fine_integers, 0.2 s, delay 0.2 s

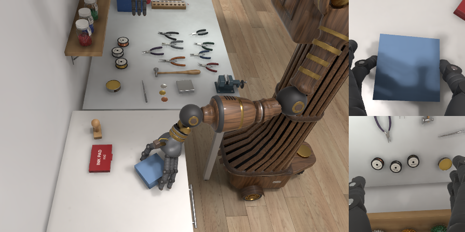R 700 -235 1115, 0 0 -100, 0 100 0, 126, tips 0 -75 145, 23 74 147, 0 74 147, -23 74 147. L 648 487 898, 52 36 -77, 54 -84 -3, 88, tips 0 57 145, 23 -78 145, 0 -49 147, -23 -78 145. Camera 668 1009 1782, -9 -65 -75, -100 6 7
69958,-23522,111477,-24,31414,5,12610,0,-7530,14510,2303,7362,14675,0,7362,14675,-2303,7362,14675,64847,48694,89759,-26589,-7728,-9381,8780,0,5658,14512,2303,-7793,14482,0,-4892,14665,-2303,-7774,14522

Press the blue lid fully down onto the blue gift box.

69949,-23444,111453,-45,31421,4,12610,0,-7529,14510,2303,7360,14675,0,7361,14675,-2303,7361,14675,64714,48768,89755,-26580,-7753,-9333,8695,0,5803,14510,2303,-7756,14498,0,-4913,14665,-2303,-7736,14538
